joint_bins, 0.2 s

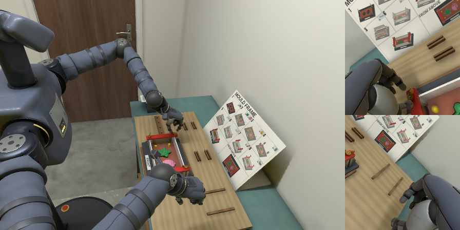R joints 92 74 -96 117 67 -55 39, 518 -306 184, 0 0 -100, 98 20 0, 18, tips 15 24 124, 15 70 125, 6 44 74, -10 40 67, -21 39 60. L joints 100 28 -118 102 53 -63 96, 583 102 121, 0 0 -100, -99 -11 0, 11, tips 15 -28 124, 15 -64 125, 7 -43 74, -10 -40 66, -22 -39 60. Torso joints 713. Base. Camera 328 -667 847, 23 75 -62, 97 -24 7

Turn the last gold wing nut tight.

128 128 128 128 128 128 128 48 128 128 128 128 128 128 128 128 128 128 128 128 128 128 128 126 129 127 126 126 134 122 24 127 122 128 128 135 128 128 128 128 128 128 128 128 128 128 128 128 128 128
